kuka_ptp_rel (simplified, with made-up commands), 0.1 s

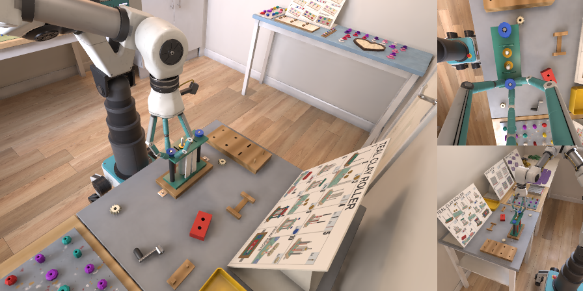R joints 131 43 -124 130 107 -69 111, 470 -148 150, 0 0 -100, 82 -58 0, 18, tips 0 -18 199, 18 7 199, -6 8 199. Torso joints 307. Base. Camera 835 -450 637, -41 60 -69, 76 64 10

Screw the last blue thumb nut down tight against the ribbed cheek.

PTP_REL {A1 0.15, A2 -0.12, A3 -0.17, A4 -0.04, A5 0.11, A6 0.18, A7 3.85}
GRIP(3.3)
